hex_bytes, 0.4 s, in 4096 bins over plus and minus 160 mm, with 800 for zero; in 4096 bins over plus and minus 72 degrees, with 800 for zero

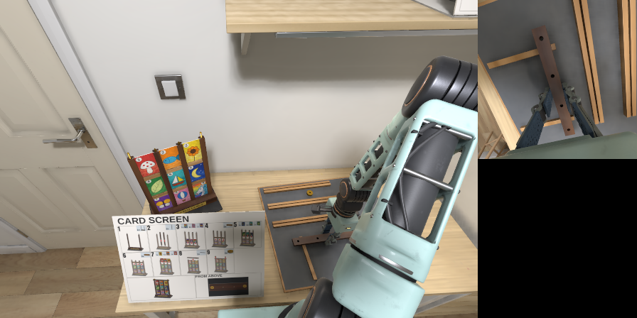R 322 797 380, 0 100 0, -14 0 99, 25. Base. Camera 830, 0 72 69, 100 0 0

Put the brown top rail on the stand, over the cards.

80480075F800800800FFF800800800
